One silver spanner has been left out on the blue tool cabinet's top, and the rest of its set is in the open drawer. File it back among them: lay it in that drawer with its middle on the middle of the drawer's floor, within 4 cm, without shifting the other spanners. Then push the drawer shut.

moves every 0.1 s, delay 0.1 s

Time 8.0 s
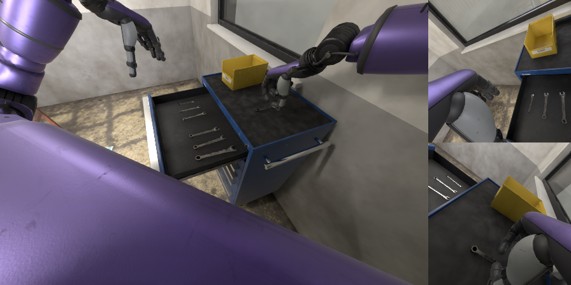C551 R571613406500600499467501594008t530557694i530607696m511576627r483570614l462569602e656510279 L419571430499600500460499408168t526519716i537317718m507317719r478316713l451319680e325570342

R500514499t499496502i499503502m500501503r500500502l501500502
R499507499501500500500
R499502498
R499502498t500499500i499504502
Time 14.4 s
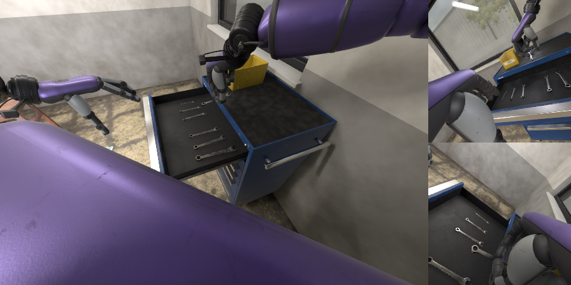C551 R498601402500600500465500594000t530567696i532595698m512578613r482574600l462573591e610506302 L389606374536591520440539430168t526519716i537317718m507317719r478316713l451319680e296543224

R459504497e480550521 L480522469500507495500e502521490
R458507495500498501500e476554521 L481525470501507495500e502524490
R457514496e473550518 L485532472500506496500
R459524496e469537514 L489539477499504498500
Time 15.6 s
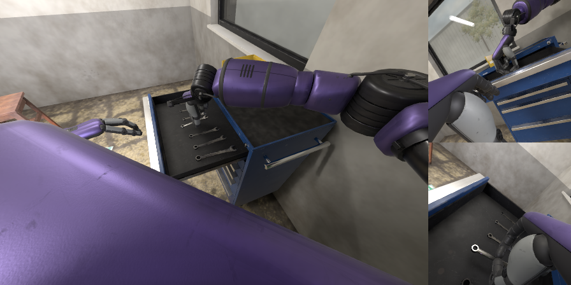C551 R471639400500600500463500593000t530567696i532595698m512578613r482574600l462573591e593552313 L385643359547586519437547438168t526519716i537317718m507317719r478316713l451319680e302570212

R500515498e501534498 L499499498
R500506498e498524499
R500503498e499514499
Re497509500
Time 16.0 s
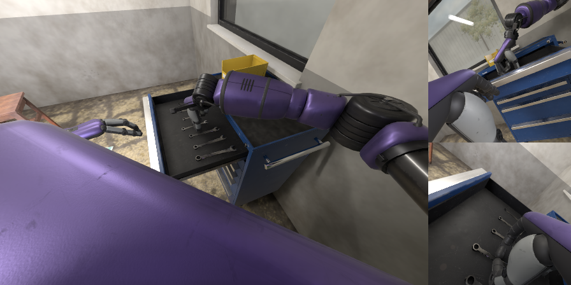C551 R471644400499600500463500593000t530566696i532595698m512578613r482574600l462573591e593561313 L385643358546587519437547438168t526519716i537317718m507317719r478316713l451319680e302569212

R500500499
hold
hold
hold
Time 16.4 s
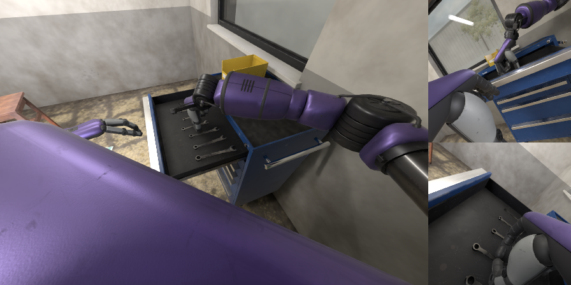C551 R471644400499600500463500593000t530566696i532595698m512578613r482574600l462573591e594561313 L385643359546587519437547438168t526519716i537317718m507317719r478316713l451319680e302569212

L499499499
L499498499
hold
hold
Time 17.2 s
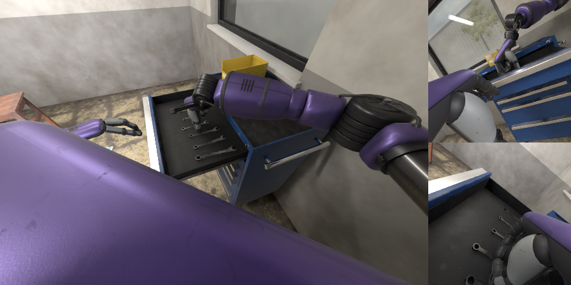C551 R471644400500600500463500593000t530566697i532595698m512578613r482574600l462573591e593561313 L385643358546587519437547438168t526519716i537317718m507317719r478316713l451319680e303569212

Rt500497500i500503500l500500501
Rt500496500i500504500l501500500
R499497498t500495500i499506500m500500501r500500501l501500500
R499492498t500491500i498511500m500498508r500499503l502497504
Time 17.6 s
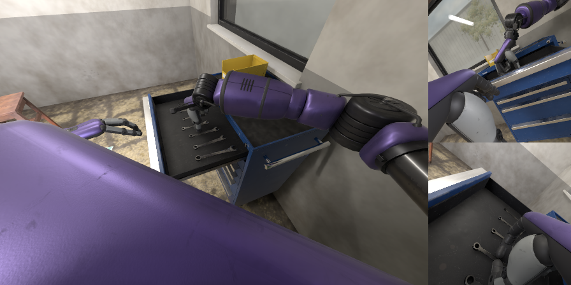C551 R471643400500600500463500593001t530562697i532599698m512578613r482574600l462573591e593560313 L385643358546587519437547438168t526519716i537317718m507317719r478316713l451319680e303569212

R500485499t500494499m499498512r501495507l500499506
R500474499m499499512r500497510l501497509
R499463499m499500504r501499508
R499452498m500500504r500501506l502498505
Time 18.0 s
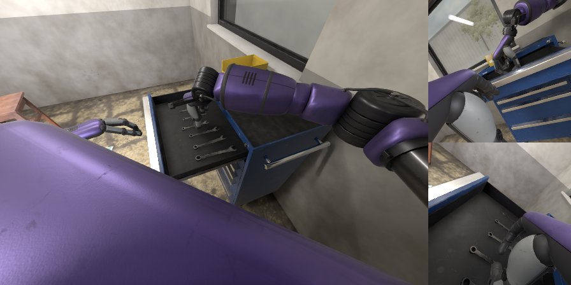C551 R471634400500600500463499593010t530556696i530609698m511576626r483570611l462569600e594555313 L385643358546587519437547438168t526519716i537317718m507317719r478316713l451319680e302569212

R500446499m500500504r500500504l501500503e497480501
R500449499r499500503l501500503
R500459499l500500502
R499476499r500500501
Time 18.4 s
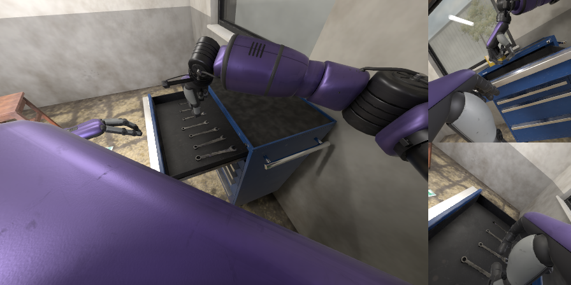C551 R471613400500600501463499593010t530556696i530609698m511576630r482570615l463569604e594544313 L385643359546587519437547438168t526519716i537317718m507317719r478316713l451319680e302569212

hold
hold
R500500499
R500497499t500496500i499504499 L500499499
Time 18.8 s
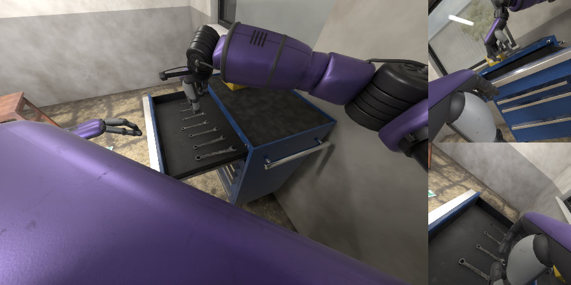C551 R471611400500600500463500593010t530556696i530609698m511576630r483570615l462568604e593543313 L385643358546587519437547438168t526519716i537317718m507317719r478316713l451319680e302569212

R501487499t499489502i498512502e499491500 L505499501
R504476500t498487509i496519517e502476498 L511500503
R510463502t497477521i497517519 L514499504
R517457504t497480518i499509513e509472495 L514499504
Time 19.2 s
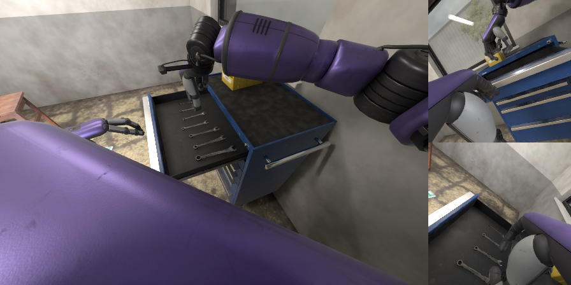C551 R474600401500600501463500593042t527535712i526630716m511576630r483570615l462568604e595534312 L390643360547587518437547438168t526519716i537317718m507317719r478316713l451319680e301569215

R526457507t499489510i500503504e514469493 L517499505
R533460510t500496502i500504502e518477493 L520499507
R539467511t500498500 L526498509
R544473512t502500500 L534498512i501492498
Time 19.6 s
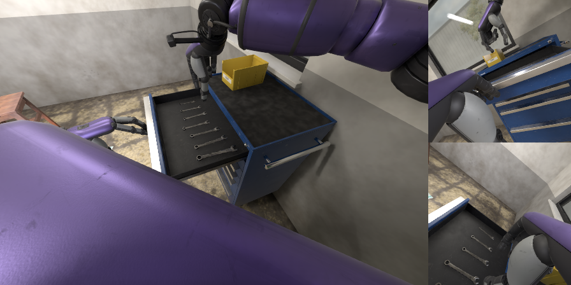C551 R488585405500600501463499593052t526527718i527634719m511576630r483570615l462568604e603521308 L399643364547587518438547437168t526519716i536324720m507317719r478316713l451319680e299567222

R547478513t500501500e526493492 L542498515i502490497e484483560
R548480513e524488491 L546498516i502489496e483478570
R548481513e523495492 L548497517i502489496
R547481513e521504494 L548497517i502488496
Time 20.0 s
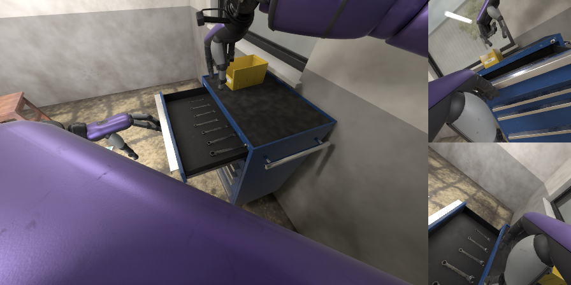C551 R508577411499600501463499593051t527529718i527635719m511576630r483570615l462568604e615515304 L418643372546587517437545437168t526519716i537322719m507317719r478316713l451319680e293559244

R542485512e516506496 L544497515
R537487510 L538496513i501489496
R530488507 L532496511
R520490504 L523496507
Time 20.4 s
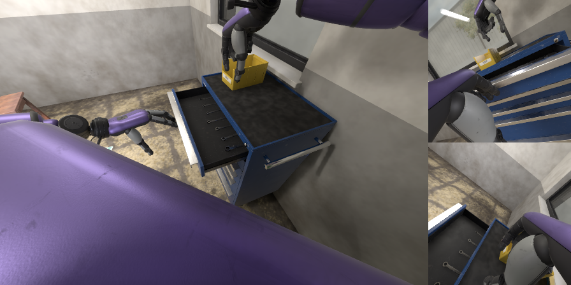C551 R521572416499600500463499593051t527529718i527635719m511576630r483570615l462568604e624514300 L431643377545588517436545437168t526519716i537319718m507317719r478316713l451319680e292548269

R512495502 L516496505i501495499
R507496501 L512496504
R507495500 L512496504
R508496501 L513496504i501491496e508493538
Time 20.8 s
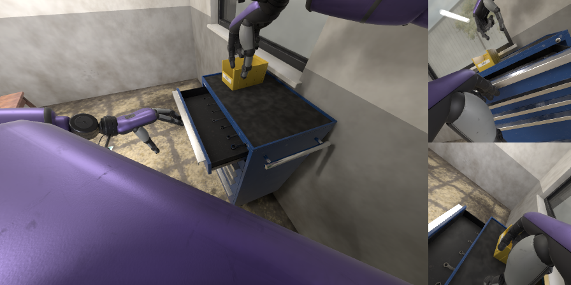C551 R526570417499600500463500593051t527529718i527635719m511576630r483570615l462568604e626514299 L437643379546587518437546437168t526519716i537321719m507317719r478316713l451319680e293544279

R509496501 L514497504i501491496e509487542
R509496501 L514497504i501492497e510490541
R507496501 L515497505i501495499e510494540
R506497500 L515497505i501498500e511500538
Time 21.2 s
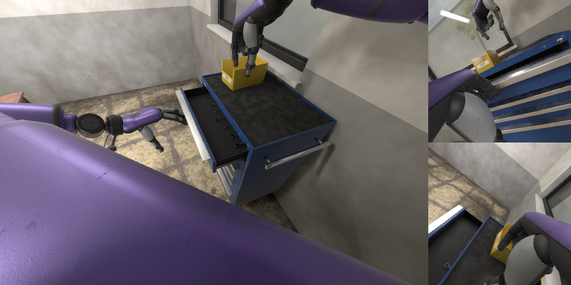C551 R530568418500600500463500593051t527529718i527635719m511576630r483570615l462568604e627514299 L442643381546587518437546437168t526519716i536322719m507317719r478316713l451319680e296538290

R505497500 L515498505i501499500e510503535
R505497500 L516498505i501501501e510508533
R505498500 L516499505i501500501e511512532
R505497500 L516499505501501500500e510513530
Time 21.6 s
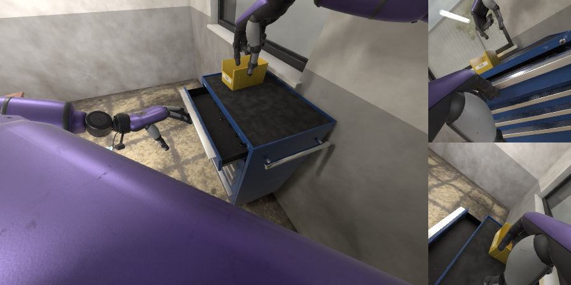C551 R532568419500600500463500593051t527529718i527635719m511576630r483570615l462568604e628514298 L449643384546587518438546437168t526519716i536325721m507319719r478316713l451319680e299538299

R504497499 L514500504i501496498
L511500503i501493498m501497500
R500499499 L508500502i500491497m501496499
L507500501m501495499
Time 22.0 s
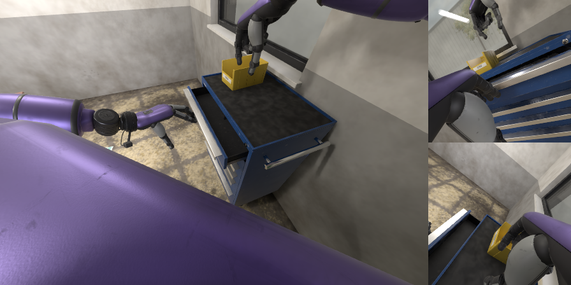C551 R533567419500600500463500593051t527529718i527635719m511576630r483570615l462568604e628514298 L455643386546587518437546437168t526519716i537325721m506319720r478316713l451319680e300540305

L507500502i500491497
L507499502i500490497
L507499502i500489496m502496500
L507499502501501500500i500489496
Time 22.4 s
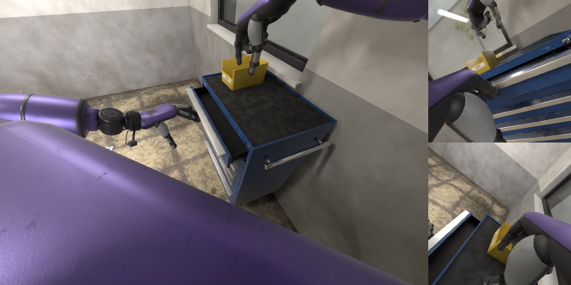C551 R533567419500600500463500593051t527529718i527635719m511576630r483570615l462568604e628514298 L459643387546587518437546437168t526519716i537322720m507316719r478316713l451319680e302543309

L507498502i500489496
Re495509505 L506498502i500490497e507512515
Re494510506 L504498501i500490497e506510514
Re494511506 L503498501m500501500e506510513
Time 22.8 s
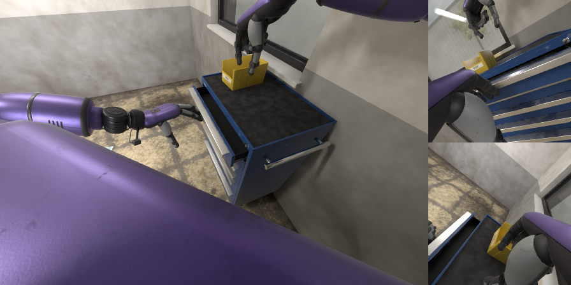C551 R533568419500600500463500593051t527529718i527635719m511576630r483570615l462568604e628514298 L461644388545588517436545438168t526519716i536319719m508315719r478316713l451319680e303544312

Re494512506 L503497501m499501500e505512512
Re494511506 L502497501i501491497m499501500e504512509
Lm499501500
hold
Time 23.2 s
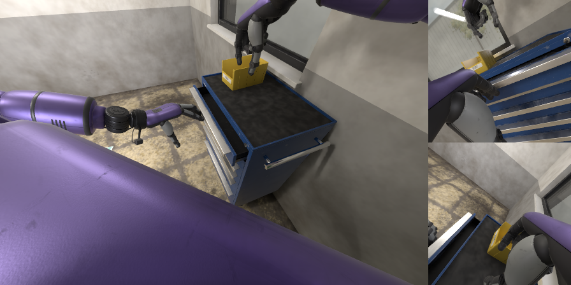C551 R533568419500600500463500593051t527529718i527635719m511576630r483570615l462568604e628515298 L463644389545588517436545438168t526519716i536318718m507316719r478316713l451319680e304543314

Li501490496
hold
Li501491497
Li502490496
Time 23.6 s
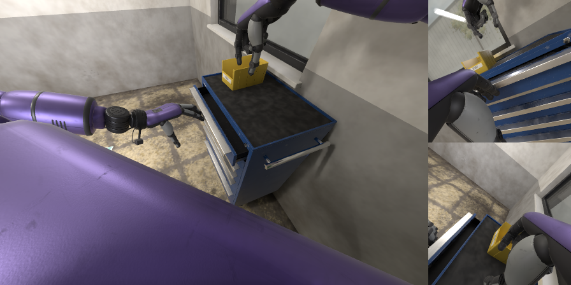C551 R533568419500600500463500593051t527529718i527635719m511576630r483570615l462568604e628515298 L463644389545588517436545438168t526519716i536319718m507316719r478316713l451319680e304543314

hold
Li501492496
hold
R499498497
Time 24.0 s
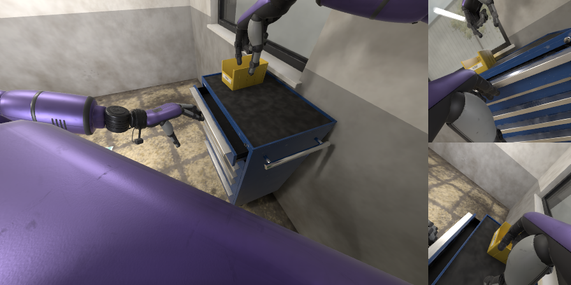C551 R533568419500600500463500593051t527529718i527635719m511576630r483570615l462568604e628515298 L462644389544588517436545438168t526519716i537320719m507316719r478316713l451319680e304543314

Li501489496
hold
Li500488495
L498497498
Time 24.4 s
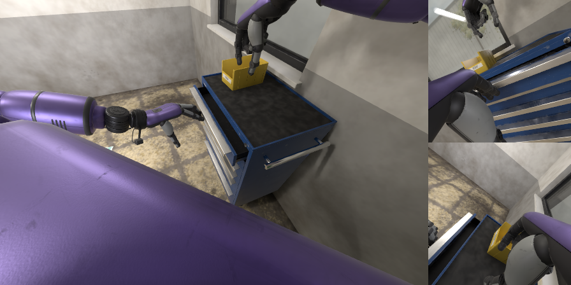C551 R533567419500600500463500593051t527529718i527635719m511576630r483570615l462568604e628515298 L463644389545588517436545438168t526519716i537319719m507316719r478316713l451319680e304543314

hold
L500498500502499497500
R499498498 L505500502503499494500i501488495
L510501504503500493500
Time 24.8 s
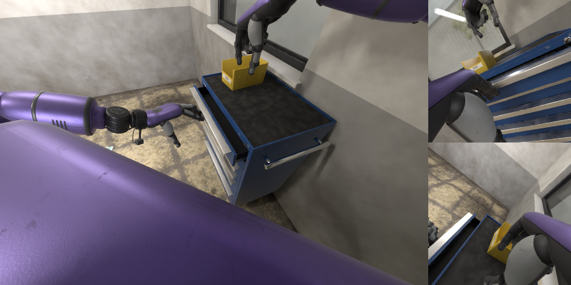C551 R533567419500600500463500593051t527529718i527635719m511576630r483570615l462568604e628515299 L464644390547587519437547438168t526519716i536321719m507317719r478316713l451319680e304545315

L513501505503500493500i501485494
L514501505503500494500i501483494
L513500505503499493500
L511500505503499493500i502483493
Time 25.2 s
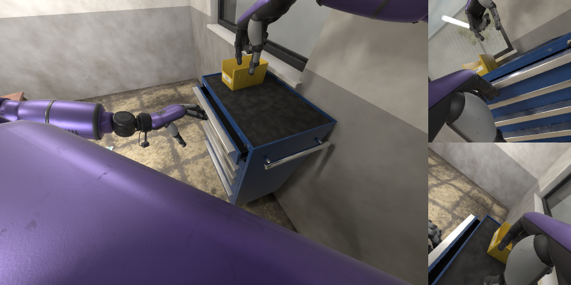C551 R533567419500600500463500593051t527529718i527635719m511576630r483570615l462568604e628515298 L470646392553582520441553439168t526519716i537321719m507317719r478316713l451319680e305556316

L510499505504500493500i501483493
L508497503503500494500i501482493
L506496502502499496500i501481492
L505494501i501480492
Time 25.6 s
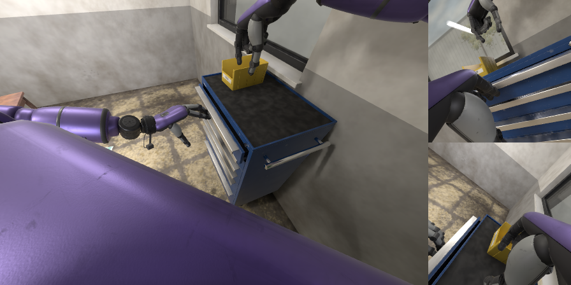C551 R533567419500600500463500593051t527529718i527635719m511576630r483570615l462568604e628514298 L474647394557579522443557441168t526519716i537320719m507317719r478316713l451319680e307564317

L505493502
L505493502i501480492
L505493502
L507492503i501480492
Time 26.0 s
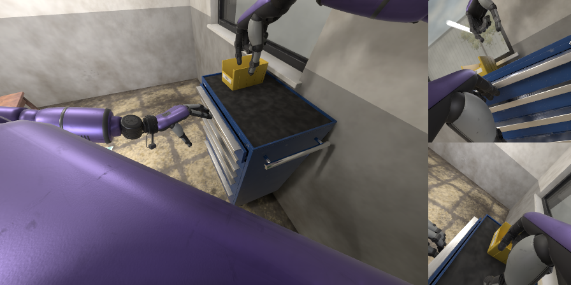C551 R533567419500600500463500593051t527529718i527635719m511576630r483570615l462568604e628514298 L476647395556580521443556440168t526519716i537319719m507317719r478316713l451319680e307566318

L509492504
L508492503i500479491
hold
hold
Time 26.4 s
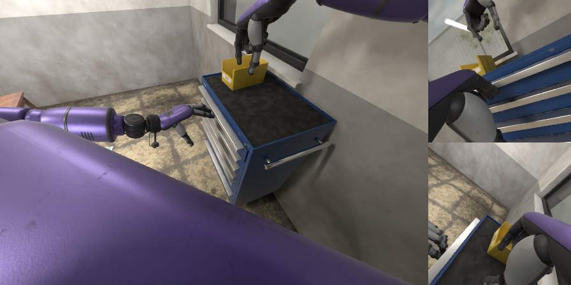C551 R533567419500600500463500593051t527529718i527635719m511576630r483570615l462568604e628514298 L478647395555581521442555440168t526519716i537315717m507317719r478316713l451319680e308568320

Li499485493
Li500486494
Li502486494
hold
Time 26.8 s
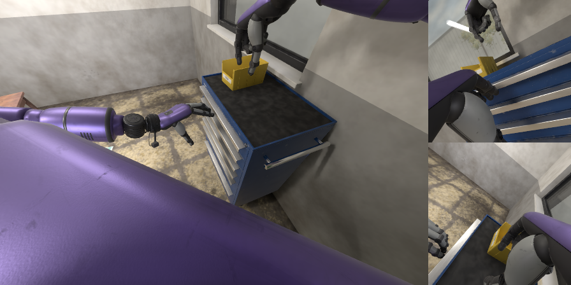C551 R533567419500600500463500593051t527529718i527635719m511576630r483570615l462568604e628514298 L478645396557579523444557440168t526519716i535317718m507317719r478316713l451319680e308568319

L493498496i503484494
L481498492
L471496489i503489495
L466499486i501506503
